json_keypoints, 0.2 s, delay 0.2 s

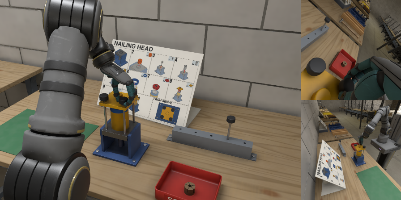R 458 82 220, 1 1 -100, -20 -98 -1, 20, tips 12 22 104, 20 56 106, 5 55 105. Base. Camera -177 -264 605, 82 33 -47, 38 -92 0
{"arm": {"points": [457.4, 80.6, 340.0, 462.3, 101.5, 220.2, 454.1, 61.9, 219.8], "thumb": [12.5, 22.3, 104.5], "index": [19.9, 55.8, 105.7], "middle": [4.8, 54.9, 105.0]}, "base": [0.0, 0.0, 0.000]}

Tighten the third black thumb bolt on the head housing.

{"arm": {"points": [459.1, 82.5, 340.6, 465.8, 92.9, 220.6, 451.9, 71.6, 220.7], "thumb": [16.8, 38.0, 100.2], "index": [18.3, 45.3, 102.7], "middle": [5.4, 48.2, 102.5]}, "base": [0.0, -0.1, 0.000]}
